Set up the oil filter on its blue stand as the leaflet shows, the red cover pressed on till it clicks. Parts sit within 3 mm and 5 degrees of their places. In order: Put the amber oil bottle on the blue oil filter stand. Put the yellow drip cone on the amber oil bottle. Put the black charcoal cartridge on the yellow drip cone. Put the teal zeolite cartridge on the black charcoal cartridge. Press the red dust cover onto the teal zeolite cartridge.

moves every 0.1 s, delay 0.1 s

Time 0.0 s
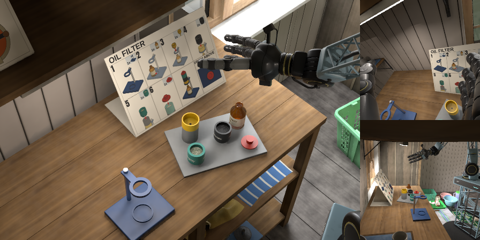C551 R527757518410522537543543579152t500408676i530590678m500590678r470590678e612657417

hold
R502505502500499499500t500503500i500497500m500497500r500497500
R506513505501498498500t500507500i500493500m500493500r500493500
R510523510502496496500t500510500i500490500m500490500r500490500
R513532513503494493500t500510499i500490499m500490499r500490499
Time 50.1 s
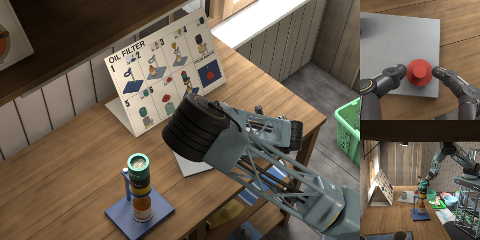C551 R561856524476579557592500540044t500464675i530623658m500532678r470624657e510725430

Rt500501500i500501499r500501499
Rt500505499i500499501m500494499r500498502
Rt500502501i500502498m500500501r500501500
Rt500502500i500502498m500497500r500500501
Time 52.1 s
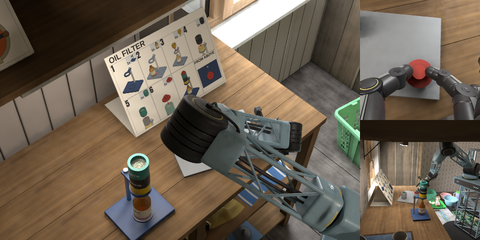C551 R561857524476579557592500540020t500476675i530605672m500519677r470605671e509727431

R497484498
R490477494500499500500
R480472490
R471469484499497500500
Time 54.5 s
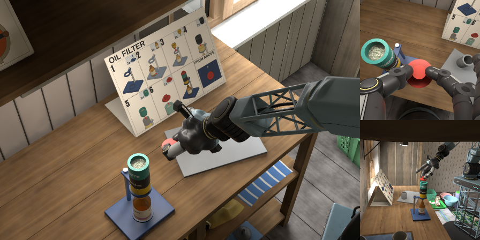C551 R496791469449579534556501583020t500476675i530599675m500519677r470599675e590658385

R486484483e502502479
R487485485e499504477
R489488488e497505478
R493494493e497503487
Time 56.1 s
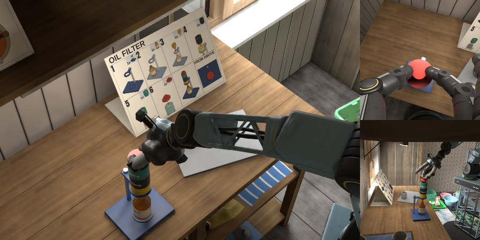C551 R475786457448579533554501584020t500476675i530599675m500519677r470599675e577664367

R500507499
R500505499
R500504500
hold
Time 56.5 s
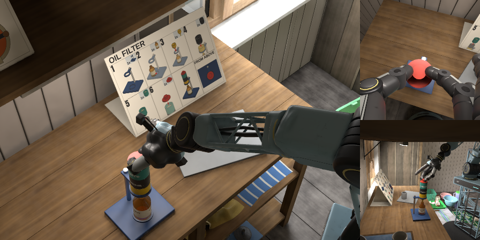C551 R475789457447579532554502584020t500476675i530599675m500519677r470599675e577663372

hold
hold
R501500501
hold
R500502500
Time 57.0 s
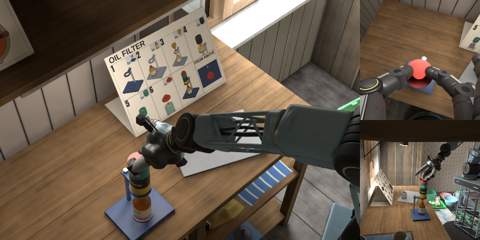C551 R475790457447579532554502584020t500476675i530599675m500519677r470599675e577663372

R500504500
R500505500
R500507500
R500508500t500511496m500485495
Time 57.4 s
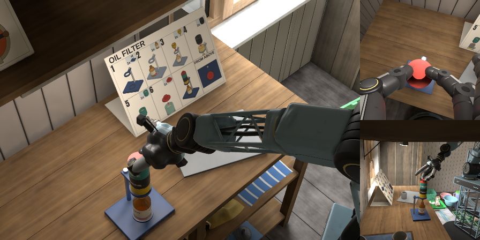C551 R475790457447578533554502584020t500476675i530599675m500519677r470599675e577663373

R500500500500500500500
Rt500511497m500484494
hold
hold
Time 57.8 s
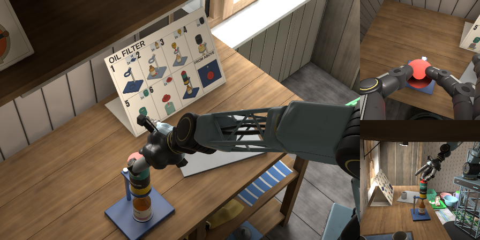C551 R475790457447578532554502584020t500476675i530599675m500519677r470599675e578663374

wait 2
Rt500510497
R500500501500500499500t500505499m500492498
Rt500499500m500500501
Rm500501500
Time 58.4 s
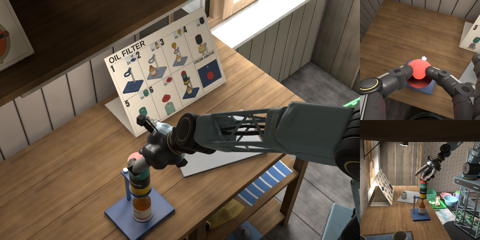C551 R475790457447578532554502584020t500475675i530599675m500519677r470599675e577663373

hold
Rt500499500m500501499
Rt500499500m500501500
Rt500497500m500503500
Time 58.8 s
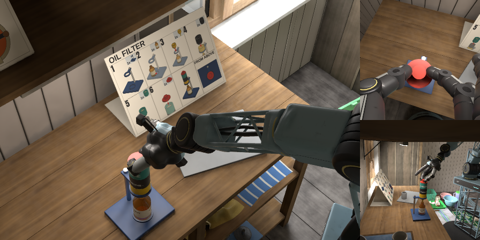C551 R475790457448579532554502584024t500473676i530599675m500521677r470599675e577663373

Rt500496500
hold
Rt500499500i500510494m500503500r500509494
Rt500501500i500515491r500514491
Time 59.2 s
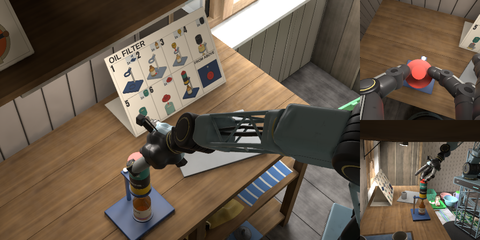C551 R475790457448579532554502584030t500470676i530599675m500524677r470600675e577663373

Ri500519487m500503500r500515490
Rr500516489
Ri500510492r500512491
Rt500499500i500507494m500501500r500508493
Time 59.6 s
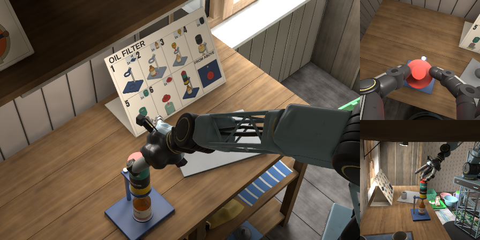C551 R475790457448579533554501584032t500471676i530619662m500527678r470619662e577663373

R500494500t500495500m500505500
R500485500t500492500m500508500r500502498
R501476499t500490500i500503497m500510500r500503497
R503471498t500489500m500511500r500503497e512501479
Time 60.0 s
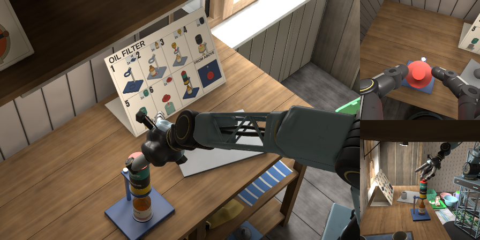C551 R475785457447579532554502584046t500464676i530622659m500534678r470621660e578664368

R505469497t500488500m500511500r500505496
R508469496t500490500m500509500e511505470
R509470495e506511461
R510470493e504515457
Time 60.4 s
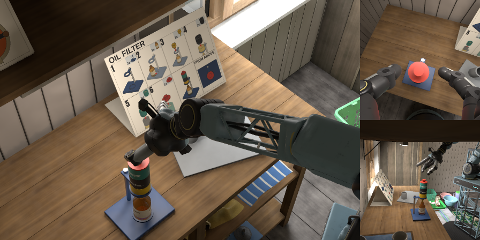C551 R478772455447579532554502584069t500453676i530622659m500545678r470623659e583666356

R513468492e506515459
R514468492e507514463
R512474493e501515467
R507483496e494515474
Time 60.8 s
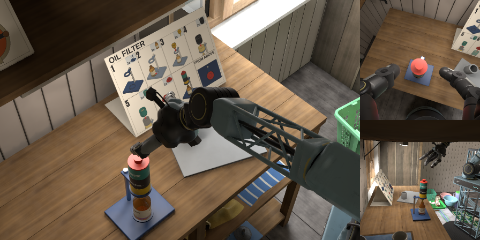C551 R483761452447579533554502584071t500452676i530622659m500546678r470623658e585670344

R503492498e494509485
hold
hold
hold
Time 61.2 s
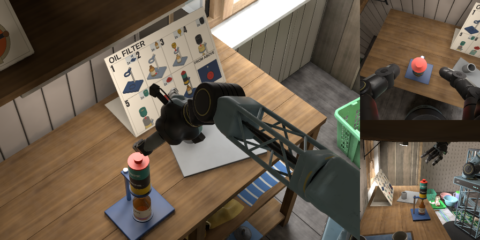C551 R484757451448579533554501584071t500452676i530622659m500546678r470623658e584674336

hold
hold
hold
hold
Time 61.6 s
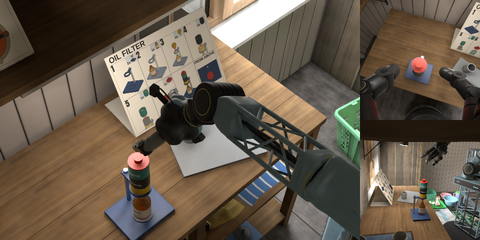C551 R484758451448579532554501584071t500452676i530622659m500546678r470623658e584674337

hold
hold
hold
hold
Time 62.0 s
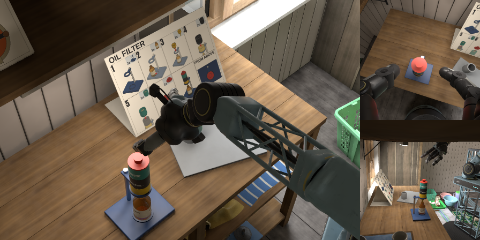C551 R484758451448579532554501584071t500452676i530622659m500546678r470623658e584674337

done
